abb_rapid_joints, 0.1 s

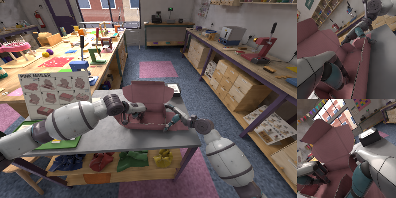R joints 27 30 -14 110 70 -44 35, 648 -88 33, 1 91 -42, 100 -1 -1, 119, tips 19 -37 136, 30 157 133, 6 150 140. L joints 71 47 -67 114 50 -50 11, 652 54 22, 14 -5 -99, -60 79 -12, 0, tips 18 -53 151, 25 -64 155, 9 -55 79. Torso joints 483. Base. Head 0 42. Camera 191 -1 605, 75 0 -67, 0 -100 0
T_ROB_R: MoveAbsJ [26.9,29.9,-13.8,109.9,70.3,-44.2,34.8], vmax, fine, tool0;
T_ROB_R: g_MoveTo 119.0;
T_ROB_R: Set_thumb [19.0,-37.1,136.2];
T_ROB_R: Set_index [29.7,156.9,133.2];
T_ROB_R: Set_middle [6.0,150.3,139.8];
T_ROB_L: MoveAbsJ [71.4,47.2,-66.7,114.5,50.4,-50.2,10.8], vmax, fine, tool0;
T_ROB_L: g_MoveTo 0.0;
T_ROB_L: Set_thumb [17.8,-53.2,151.1];
T_ROB_L: Set_index [25.1,-64.2,155.0];
T_ROB_L: Set_middle [8.5,-55.5,78.9];
Set_torso [483.4];
Set_base [0.0,0.0,0.0];
Set_head [0.0,42.0];

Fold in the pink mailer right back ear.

T_ROB_R: MoveAbsJ [26.8,29.3,-13.9,110.0,68.6,-43.8,36.0], vmax, fine, tool0;
T_ROB_R: Set_thumb [21.3,-33.3,138.8];
T_ROB_R: Set_index [29.7,156.1,133.8];
T_ROB_R: Set_middle [6.0,150.4,139.7];
T_ROB_L: MoveAbsJ [70.3,46.7,-67.3,112.5,50.1,-48.3,9.8], vmax, fine, tool0;
T_ROB_L: g_MoveTo 0.4;
T_ROB_L: Set_thumb [25.6,-81.8,137.7];
T_ROB_L: Set_index [31.7,-31.1,138.0];
T_ROB_L: Set_middle [8.6,-55.5,78.8];
Set_torso [482.1];
Set_base [0.1,0.0,0.0];
